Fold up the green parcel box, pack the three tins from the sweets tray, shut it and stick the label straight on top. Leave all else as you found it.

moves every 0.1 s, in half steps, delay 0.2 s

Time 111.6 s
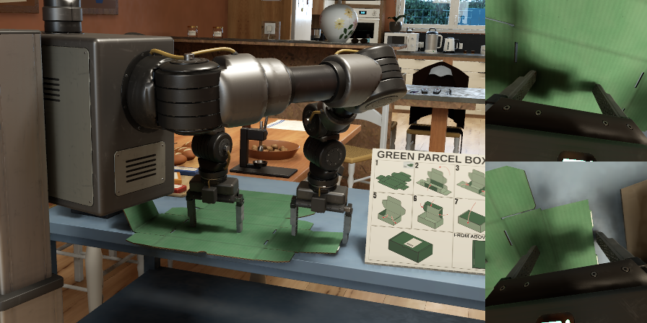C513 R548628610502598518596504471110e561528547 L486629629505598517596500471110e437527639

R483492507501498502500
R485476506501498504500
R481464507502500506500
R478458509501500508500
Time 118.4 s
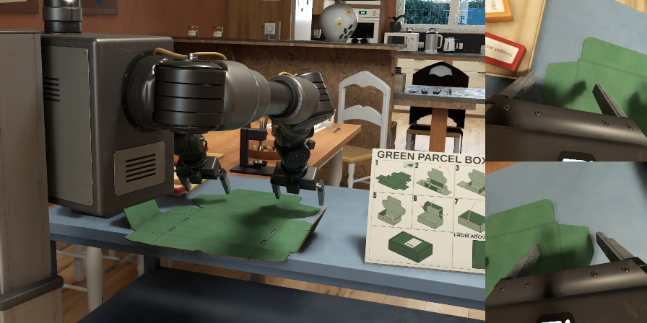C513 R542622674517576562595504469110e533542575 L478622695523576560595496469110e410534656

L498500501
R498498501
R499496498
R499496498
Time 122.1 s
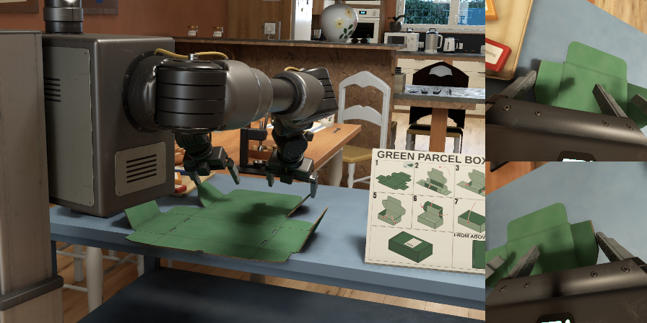C513 R534614677509576565593517467102e535539574 L486615693533575557593483468110e409531656

R499498503501500502460 L502500499500500500460
R500500500501500502460 L502500499499500498460
L502500499499500498462
hold
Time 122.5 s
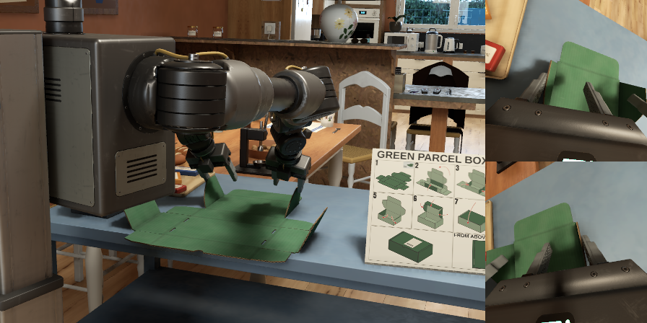C513 R533614677507576565593519468044e535539574 L487614693534575556593481468057e409531656

R498498501
hold
R494500502501500504500 L504502499499500496500
R475512508508500520500 L524512491494500479500
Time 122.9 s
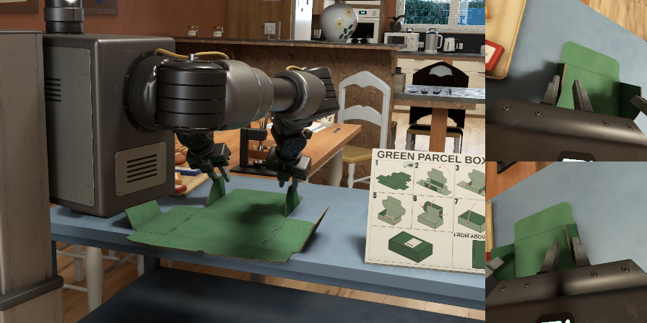C513 R533614677507576565593519468026e535539574 L488614693535575556593481468026e409531656

R454526514513500538500 L545526484487500462500
R446544517514500542500 L553542481485500456500
R451552517512500536500 L547552484488502464500e485562500
R468544511509500522500 L531544490493502477500e499544496
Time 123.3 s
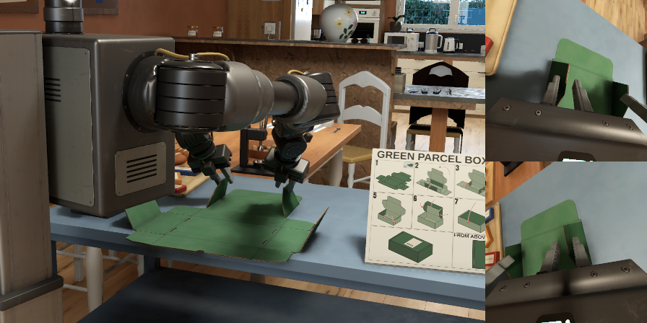C513 R528616679496572569589535469026e536546572 L493617691546572552589466470026e405538657

R484528504 L515528494e505522496
R494516500 L506516498e501514497
R500502500499500498500 L499504498501500502500
R509460496496500491500 L490462502502500510500
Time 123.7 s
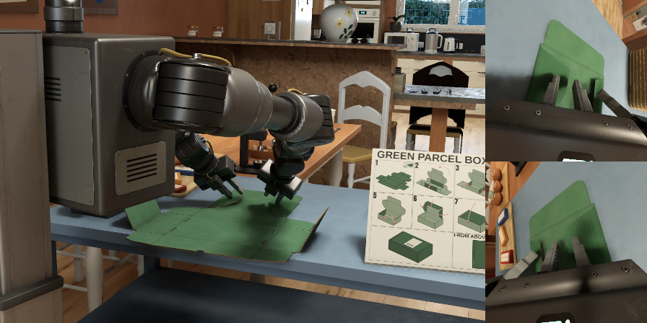C513 R523623681487568573583547471026e534553572 L498624690555567549583453471026e405543657

R522414489492500484540e529414502 L478416504503500518540
R531392471487498477540 L461392494501502525540
R523410444478496476540 L447410469497504531540e497406503
R514454411468494478540 L435452438489506537540e501426497
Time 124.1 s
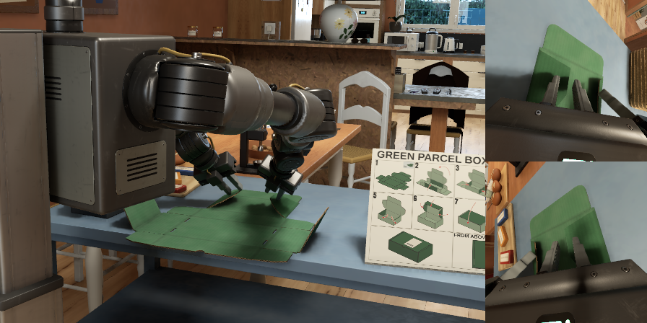C513 R525614680492570571586541470035e538540572 L496615690550570550586460470026e404534658

R509492387460492481540 L424492416482508541540e509444494
R515532374455492483540 L415532409476508544540e507474495
R523554377457492483500 L410552417477506541535e507494497
R537578391461494483500 L407576438480504536500e501520502
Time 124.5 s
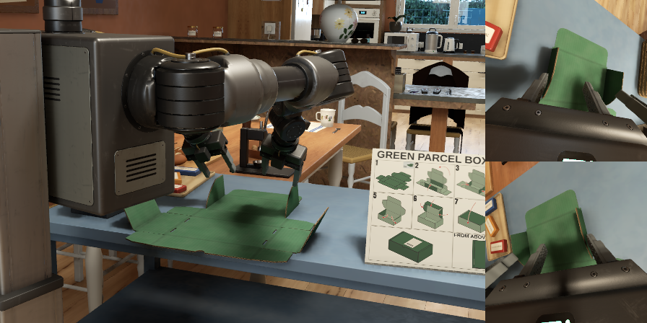C513 R527607663499584555592522468091e543527568 L483607678535584542592478468082e404523658

R544588414471498486500 L411588460486502529500e495534504
R535566448482500492500 L439568481
R517532478 L473532491497500508500
R505504496 L495502498499500503500
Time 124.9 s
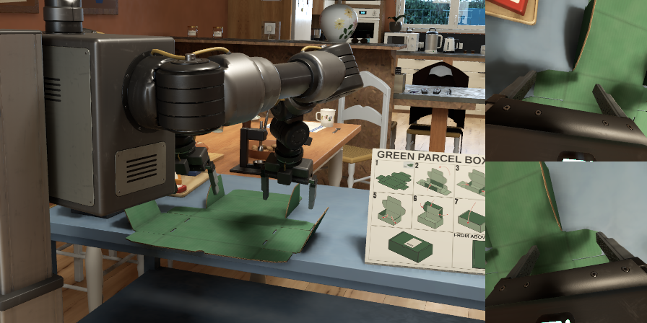C513 R534621644506593535594506467110e545530566 L467621667517593532594494467110e403528658

R499500496499500498500
hold
R500500500
hold
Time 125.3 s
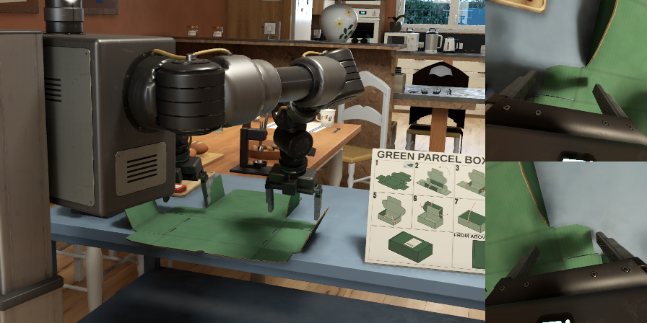C513 R535623642507594534594504467110e545530566 L465623667515594531594496467110e403528658

L502500499
R503500501 L502496499
hold
R503500501
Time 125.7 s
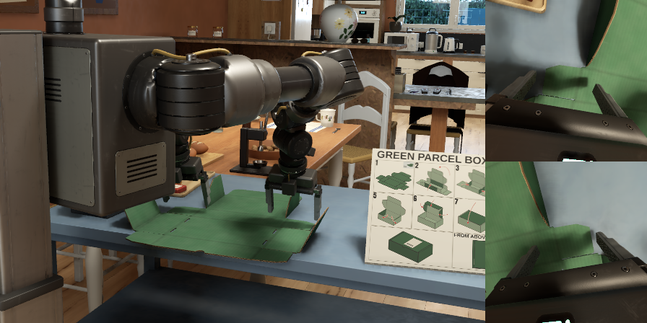C513 R535623642507594533594504467110e545530566 L465623667515594531594496467110e403528658

hold
hold
R503518497500498500500 L502518493500498500500
R502536495 L502536489
R502540495 L503540490
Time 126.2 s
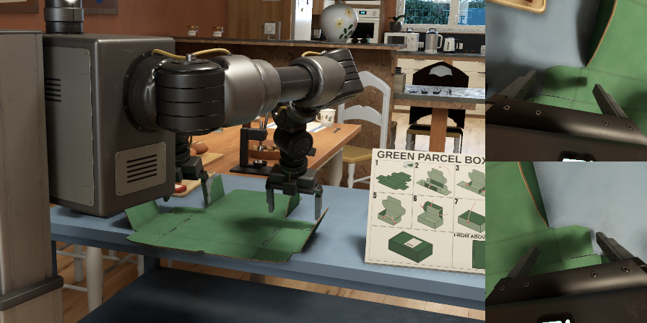C513 R535623643507594534594504467110e545530566 L465623667515594531594496468110e404528658

R498526501 L505526496
R487508505 L513512495
R477504507 L520506492
R477504507501498502500 L522504491
